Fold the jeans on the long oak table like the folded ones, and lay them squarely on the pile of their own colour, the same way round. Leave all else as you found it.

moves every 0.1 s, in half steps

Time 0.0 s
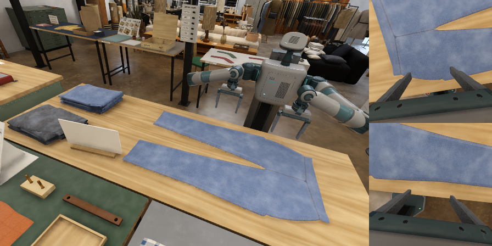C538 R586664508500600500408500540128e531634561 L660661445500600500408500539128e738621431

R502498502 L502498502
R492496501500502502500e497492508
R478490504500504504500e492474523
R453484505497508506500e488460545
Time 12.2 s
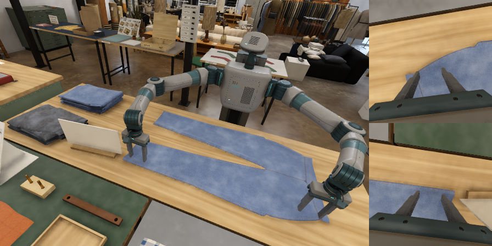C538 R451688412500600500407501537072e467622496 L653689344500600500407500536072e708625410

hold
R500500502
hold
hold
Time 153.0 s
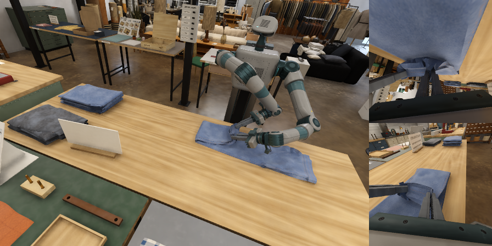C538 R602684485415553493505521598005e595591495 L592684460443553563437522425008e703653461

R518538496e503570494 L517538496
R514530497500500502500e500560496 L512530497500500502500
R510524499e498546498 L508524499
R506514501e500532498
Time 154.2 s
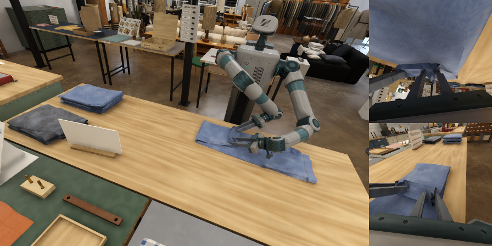C538 R607689485416554493505521598030e595603494 L595690457442553562438521424036e704655463

R530496521499504488500 L508494463495496489500
R536494524498504484500 L510494459493496487500
R540492522498504482500 L514494457491496485500
R540490520496506480500 L516492455488496483500
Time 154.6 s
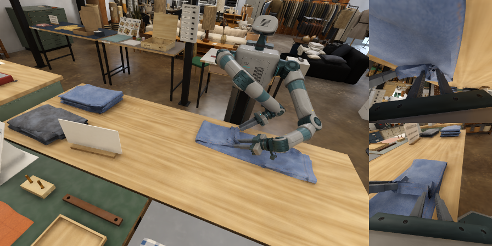C538 R613688489421561494509522597030e595602494 L597689449445559558442522422036e703651461

R538486518496506478500 L518486458486494481500
R537482516496506476500 L518480462486494481500
R531474511497506474500 L517474468486494479500
R527468507497506474500 L517468473486496479500
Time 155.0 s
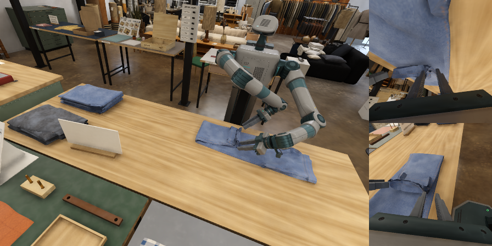C538 R619685490430571495516522596030e592599494 L600686443450570552447522418036e703644458

R522462504496506476500 L514460477484496478500
R518460504496504476500 L514458483484496478500
R514458501498504478500 L511454487486496479500
R512460501498504480500e463460504 L509456491488496481500
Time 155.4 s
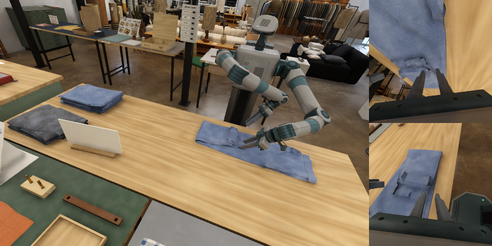C538 R622680490439579495521521595030e585593494 L602681440457578545451521416036e702636455

R508466501498502484500e471450507 L507462495489496485500
R506472501497502488500e481450508 L504470496491498487500
R504482502499502492500 L504480500
hold
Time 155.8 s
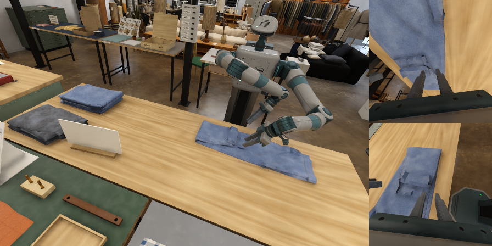C538 R623675490446584495524521595030e582586495 L603675439463584540454521414036e701631453

hold
R498498502
hold
hold
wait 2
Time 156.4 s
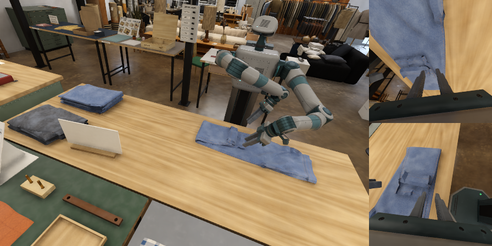C538 R623675490446584496524520595030e582585496 L603675439463584540454521414036e701630453

R496498502 L496498504
hold
L496498504
R498498504
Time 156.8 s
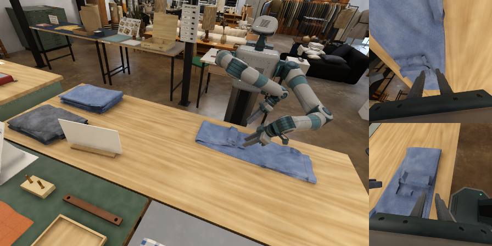C538 R623675490446584496524520595030e581585496 L602675439463584540454521414036e701630453

hold
hold
R492498501498500496540 L504496498498500498500
R486496499497500490540 L513492493496500496500
R474494495496502482540 L524488484497500494500
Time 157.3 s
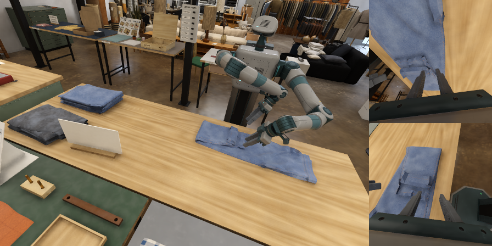C538 R622675490449586495525521595070e579585496 L604675438464585539454521414036e701630452

R465492493497502474540 L530486477495500491500
R457490490495504467500 L539484472493498489500
R451490489496504463500 L545482468493498487500
R447490491496504461500 L547482466491498487500
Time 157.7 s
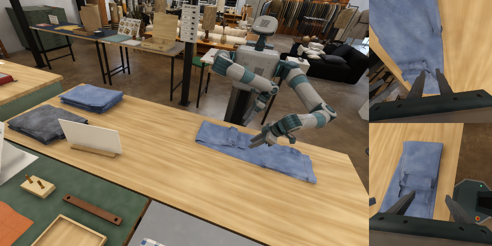C538 R615673488465594493530518594100e561584499 L610672433469588536456520413036e703626452

R445490489496502463500 L549480467491500487500
R443492488496502463500 L549482467491500487500
R443492490495502465500 L549482467493500487500
R441496490497500468500 L551482467493498487500
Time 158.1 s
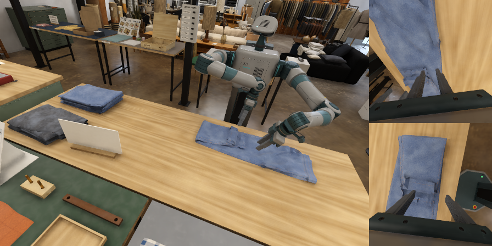C538 R605672486485598491535514593100e537586507 L618670426475591532458519412036e705622451

R440496492497500470500 L551484467493498487500
R439500490497500470500 L551484469491500487500
R438502492497500472500 L551484469491500487500
R440508492497500472500 L551486469491500487500
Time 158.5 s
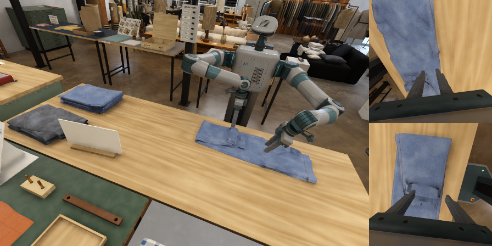C538 R597672484500599490536510593100e518591519 L626668421481594528459518411036e708618451

R443510490497500474500 L553488469491498489500
R447518491497500474500e420540577 L553490471493498489500
R451522489495500473500 L555490471493500489500
R457530488495498473500 L555492471493500489500
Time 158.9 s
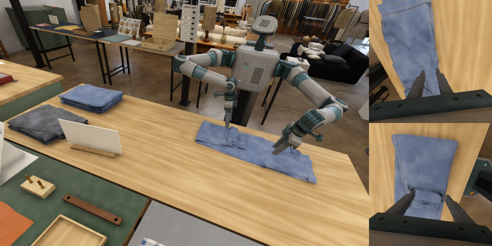C538 R587676482518598487537505593100e504598532 L636666415487596524461517410036e711615451

R461538486495498473500 L557492473491500489500
R469546485495498471500 L557494473491500489500
R475550484495500471500 L557496473491500489500
R486552483495500473500 L557498475493500491500
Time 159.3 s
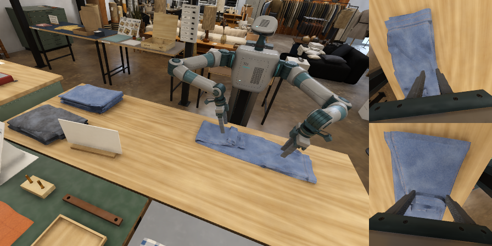C538 R581683479533593485537502593100e495608543 L645665410493598519462515409036e715612451

R494552481494498475500 L559498476493498491500
R508546481496498480500 L559498476493500491500
R520538480495498485500 L561498476493500491500
R534524481497500492500 L561500476493500491500
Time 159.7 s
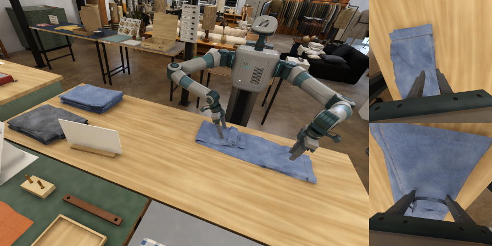C538 R583691476543589483536500593100e494617547 L654665406497599515463513408036e719611452

R546514482 L558500478493500491500
R552504483 L556500479493500491500
R556498483e535502451 L552500481493500491500
R556494481500500502500e535494449 L542500486495500493500
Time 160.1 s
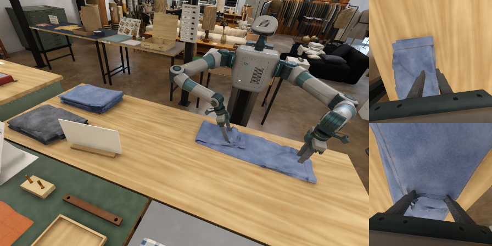C538 R591692473544588483536500593100e498619541 L663666402502599511463511408036e723610453

R556494481 L531500489
R554496483 L519498494496500498500
R552496483 L508498499498500498500
R550496483
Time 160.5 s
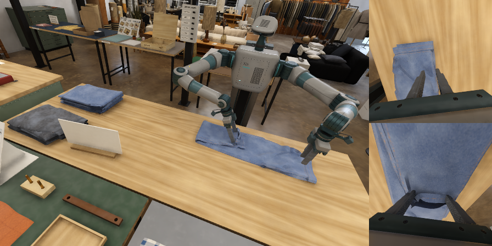C538 R600692469543589483536500593100e504618533 L667666401504599510464510407036e725610453

R550494483
R552494483500500502500
R554492483
R552492483502500504500
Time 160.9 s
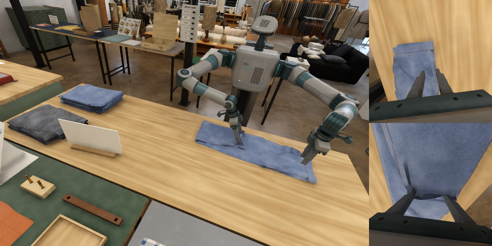C538 R608691466543589484536500593100e510619526 L667666401504599510464511407036e725610453

R552490481501500506500
R552488481501500506500
R552486483503500508500e559482450
R550486483503500510500e559478452
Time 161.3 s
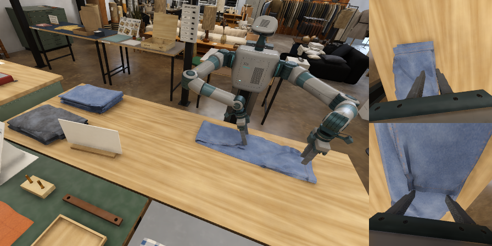C538 R617690462539591485536500593100e519617518 L667666401504599510464511407036e725610453

R550482485503500510500e559472454
R546476486503502512500
R543470490501502512500
R541466492501502514500
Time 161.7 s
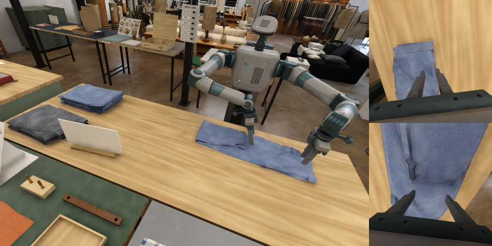C538 R625686460533594486537501593100e528611511 L667666401504599510464511407036e725610453

R539462494499502514500
R537460496499502514500
R532462497499502512500
R524468498499502510500
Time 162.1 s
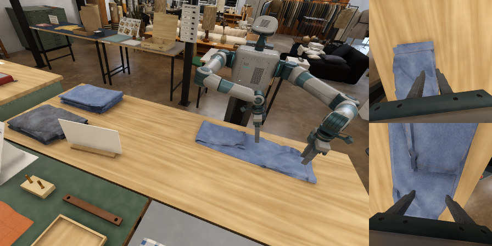C538 R631680458525596486537504593100e537605505 L667666401504599510464511407036e725610453

R518474500499500508500
R510484501499500506500
hold
hold
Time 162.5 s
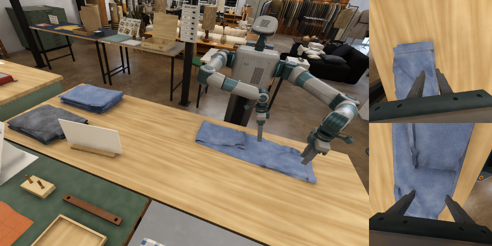C538 R633678458522596486537505593100e542601503 L667666401504599510464511407036e725610453

hold
hold
B501505500
B502515501
B503526502
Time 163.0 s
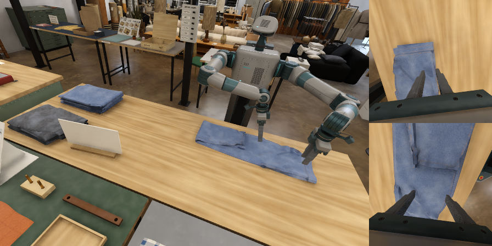C538 R635677457523596486537505593100e544601502 L668666400504599510464510407036e728610452

B505535503
B506544504
B507551505
R502498502 B507557505
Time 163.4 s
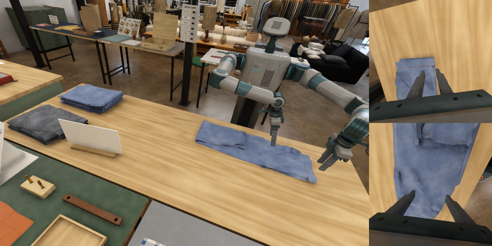C538 R653678447522596486536505593100e562601491 L688666390504599510465511407036e745610444

B508561505
B508563505
B509564505
B509563505
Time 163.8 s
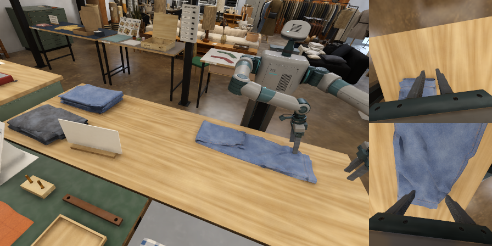C538 R680677434522597486535505594100e588601477 L715666378504599510466510406036e772610432

B508559505
L498496504 B507554505
B506548505
B505540504
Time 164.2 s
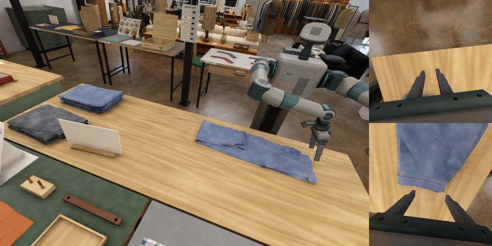C538 R704678423522597487533505594100e610601464 L740666367503599510468511406036e796609422

B504531503
B503521502
B502511501
hold
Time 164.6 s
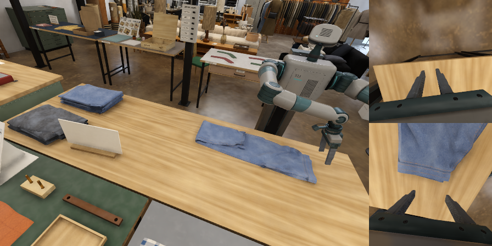C538 R714678418522597487533505594100e620601459 L750666362503599510468511406036e805609418

hold
hold
hold
hold
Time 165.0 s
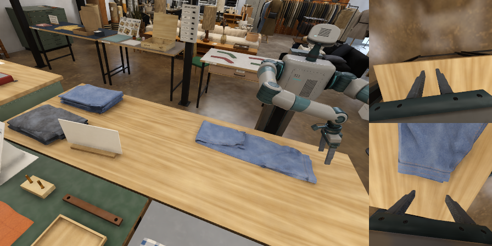C538 R713677418523596487533505594100e620601458 L750666362503599510468510406036e805609418

hold
hold
hold
hold
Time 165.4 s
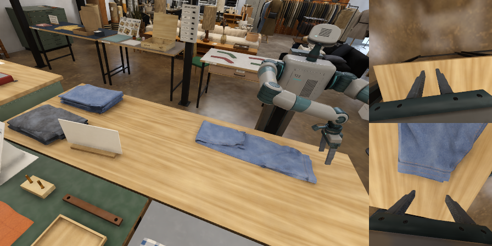C538 R713677418523597487533505594100e620601458 L750666362503599510468511406036e806610418

hold
R498498502500500500493 L500498504500500500531
R494498499 L505498515498500500500
R490498495500502500493 L509498527496502502500
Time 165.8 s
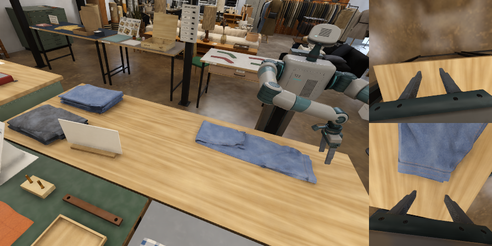C538 R713677418523597487533505594093e620601458 L750666363503599510468510406067e806610418

R483500490 L516498546494502501500
R477500488502502502493 L522500560494502503500
R472500483502502502500 L525500573494504503500
R468500479504504502493 L528502583492504503500
